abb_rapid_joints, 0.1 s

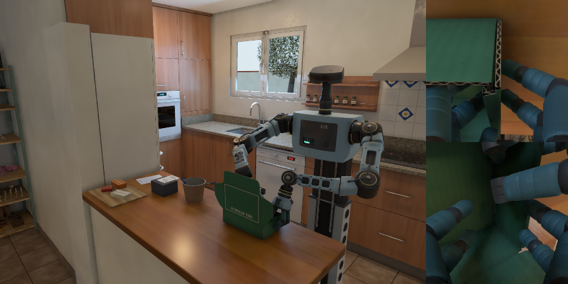R joints 64 27 -79 74 92 -58 -54, 540 -19 1002, 4 54 -84, -4 84 54, 50, tips 18 -31 131, 19 35 131, -19 32 131, -19 -31 131. L joints 50 20 -76 95 31 -81 -19, 495 19 970, 40 -4 -92, 0 100 -4, 4, tips 19 9 126, 19 -11 128, -19 -10 128, -19 10 128. Torso joints 863. Base. Camera 1491 662 1627, -67 -70 -23, -72 69 -1
T_ROB_R: MoveAbsJ [63.7,26.7,-79.5,73.5,91.6,-57.8,-53.7], vmax, fine, tool0;
T_ROB_R: g_MoveTo 49.6;
T_ROB_R: Set_thumb [18.5,-31.2,131.5];
T_ROB_R: Set_index [18.6,34.6,130.8];
T_ROB_R: Set_middle [-18.6,32.4,131.3];
T_ROB_R: Set_ring [-18.6,-31.2,131.4];
T_ROB_L: MoveAbsJ [49.9,20.2,-76.1,94.8,31.2,-80.9,-18.6], vmax, fine, tool0;
T_ROB_L: g_MoveTo 4.5;
T_ROB_L: Set_thumb [18.7,9.3,126.3];
T_ROB_L: Set_index [18.6,-11.4,128.2];
T_ROB_L: Set_middle [-18.6,-10.2,128.3];
T_ROB_L: Set_ring [-18.6,9.7,127.6];
Set_torso [862.8];
Set_base [0.0,0.0,0.0];

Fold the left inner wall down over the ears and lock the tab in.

T_ROB_R: MoveAbsJ [63.1,25.9,-79.8,72.0,91.2,-57.2,-54.5], vmax, fine, tool0;
T_ROB_R: g_MoveTo 37.2;
T_ROB_R: Set_thumb [18.4,-31.4,131.5];
T_ROB_R: Set_index [18.6,30.0,130.9];
T_ROB_R: Set_middle [-18.6,31.3,131.3];
T_ROB_R: Set_ring [-18.6,-31.1,131.5];
T_ROB_L: MoveAbsJ [49.8,20.1,-76.2,94.5,31.1,-80.5,-18.7], vmax, fine, tool0;
T_ROB_L: g_MoveTo 0.0;
T_ROB_L: Set_thumb [18.7,4.1,124.9];
T_ROB_L: Set_index [18.6,-3.9,125.7];
T_ROB_L: Set_middle [-18.6,8.0,117.7];
T_ROB_L: Set_ring [-18.6,-6.1,119.0];
Set_base [-0.1,0.1,0.0];
